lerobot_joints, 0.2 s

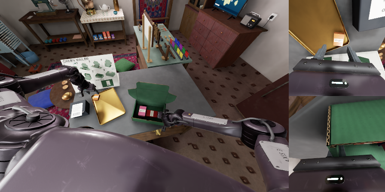R joints 62 21 -114 89 -23 -51 125, 480 -15 810, 56 10 -82, -18 98 0, 9. L joints 46 79 -74 71 -51 0 100, 422 597 874, 17 6 -98, -33 94 0, 67. Torso joints 836. Base. Head 20 56. Camera 121 27 1538, 52 19 -83, 34 -94 0
{"right_j1.pos": 62.1, "right_j2.pos": 21.4, "right_j3.pos": -114.4, "right_j4.pos": 89.1, "right_j5.pos": -22.7, "right_j6.pos": -50.9, "right_j7.pos": 124.6, "right_grip.pos": 8, "left_j1.pos": 45.8, "left_j2.pos": 79.3, "left_j3.pos": -74.1, "left_j4.pos": 71.0, "left_j5.pos": -50.9, "left_j6.pos": -0.2, "left_j7.pos": 100.3, "left_grip.pos": 61, "t1.pos": 836.0, "forward.pos": 0.0, "left.pos": 0.0, "turn_left.pos": 0.0, "pan.pos": 19.9, "tilt.pos": 55.9}

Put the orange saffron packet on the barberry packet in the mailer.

{"right_j1.pos": 62.3, "right_j2.pos": 21.3, "right_j3.pos": -115.3, "right_j4.pos": 89.2, "right_j5.pos": -21.3, "right_j6.pos": -51.5, "right_j7.pos": 124.3, "right_grip.pos": 0, "left_j1.pos": 48.5, "left_j2.pos": 76.0, "left_j3.pos": -79.5, "left_j4.pos": 66.0, "left_j5.pos": -48.5, "left_j6.pos": 1.5, "left_j7.pos": 99.8, "left_grip.pos": 51, "t1.pos": 834.9, "forward.pos": 0.0, "left.pos": -0.1, "turn_left.pos": 0.0, "pan.pos": 19.8, "tilt.pos": 55.9}
